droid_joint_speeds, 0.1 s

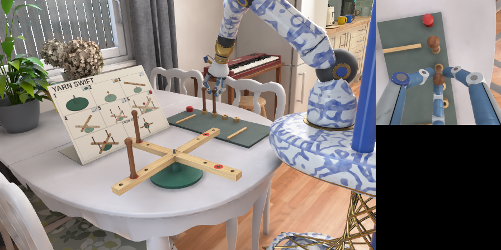R joints 150 -44 122 106 62 41 73, 582 -117 130, 33 -7 -94, -65 -74 -17, 19, tips 0 -17 146, 16 9 147, -15 9 147. Torso joints 497. Base. Camera -166 961 499, 60 -71 -37, -78 -63 -6

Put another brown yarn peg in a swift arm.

[0.08, -0.08, 0.09, 0.00, 0.12, -0.06, -0.10, 0.88, 0.000, -0.008, 0.011, 0.004, 0.013, 0.021, -0.014, 0.014, 0.021, 0.000, 0.000, 0.000, 0.00]
